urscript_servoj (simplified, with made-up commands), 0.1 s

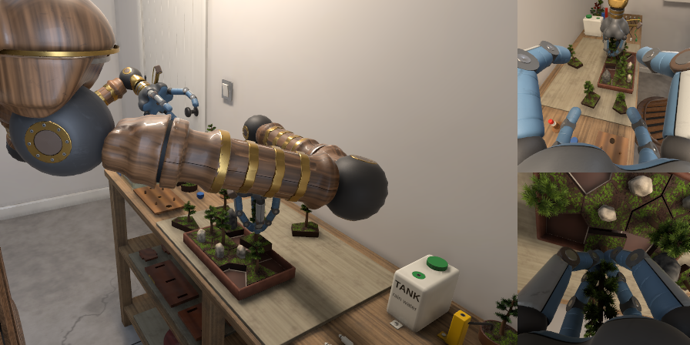R joints 30 78 -97 111 74 -89 20, 589 -19 120, 4 -1 -100, 46 89 1, 5, tips 0 -12 178, 12 0 179, -1 12 179, -12 0 179. L joints 92 49 -66 109 121 -91 77, 538 385 337, 22 -91 -34, -63 -40 67, 131, tips 0 76 179, 76 0 179, 0 -75 179, -76 0 179. Torso joints 398. Base. Camera -12 -808 690, 56 74 -38, 81 -58 6
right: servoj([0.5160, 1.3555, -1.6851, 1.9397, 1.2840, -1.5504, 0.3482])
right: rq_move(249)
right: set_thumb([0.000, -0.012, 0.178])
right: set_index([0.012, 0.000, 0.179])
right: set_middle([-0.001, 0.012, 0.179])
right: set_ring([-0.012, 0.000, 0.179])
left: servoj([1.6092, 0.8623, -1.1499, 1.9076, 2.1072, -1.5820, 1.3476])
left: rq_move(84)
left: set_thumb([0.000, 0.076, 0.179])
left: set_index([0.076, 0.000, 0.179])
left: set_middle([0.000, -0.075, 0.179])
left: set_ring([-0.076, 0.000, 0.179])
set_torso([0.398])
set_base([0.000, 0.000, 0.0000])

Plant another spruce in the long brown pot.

right: servoj([0.5167, 1.3500, -1.6914, 1.9437, 1.2708, -1.5450, 0.3538])
right: rq_move(255)
right: set_thumb([0.000, -0.006, 0.175])
right: set_index([0.001, -0.002, 0.173])
right: set_middle([0.000, 0.002, 0.173])
right: set_ring([0.001, 0.003, 0.172])
left: rq_move(83)
left: set_index([0.075, 0.000, 0.180])
left: set_middle([0.000, -0.076, 0.179])
set_base([0.000, 0.000, 0.0002])
